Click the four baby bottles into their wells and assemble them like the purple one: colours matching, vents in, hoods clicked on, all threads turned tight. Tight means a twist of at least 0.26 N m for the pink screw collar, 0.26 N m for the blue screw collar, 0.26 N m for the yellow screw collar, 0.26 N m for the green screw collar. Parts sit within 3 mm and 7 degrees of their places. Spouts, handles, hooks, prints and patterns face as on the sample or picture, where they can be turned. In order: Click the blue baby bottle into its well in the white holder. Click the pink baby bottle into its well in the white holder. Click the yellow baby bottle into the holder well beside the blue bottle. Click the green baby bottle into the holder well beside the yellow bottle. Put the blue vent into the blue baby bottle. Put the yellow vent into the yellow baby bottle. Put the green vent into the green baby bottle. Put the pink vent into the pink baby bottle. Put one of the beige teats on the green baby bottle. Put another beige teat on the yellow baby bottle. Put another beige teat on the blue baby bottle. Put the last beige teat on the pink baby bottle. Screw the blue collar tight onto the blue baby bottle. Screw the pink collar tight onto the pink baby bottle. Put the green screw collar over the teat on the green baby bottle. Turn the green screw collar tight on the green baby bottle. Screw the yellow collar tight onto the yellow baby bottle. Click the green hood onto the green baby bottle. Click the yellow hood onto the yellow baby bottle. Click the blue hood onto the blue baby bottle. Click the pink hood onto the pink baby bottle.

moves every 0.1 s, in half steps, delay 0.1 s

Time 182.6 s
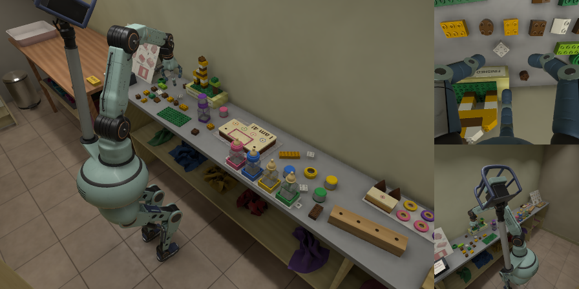C542 R426722636503599513470488595070t500457646i537521646m463522646e398627552

R461526601504440501500
R460528600503444500500
R458532596503450500500
R458538593503458500500
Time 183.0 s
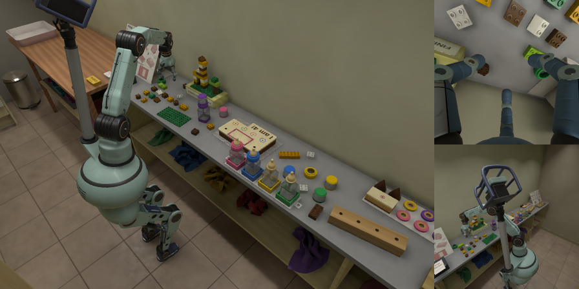C542 R417728658496599514431487571070t500457646i537521646m463522646e399639569

R457542587502476501500
R455546580502492501500
R460544566
R468536549
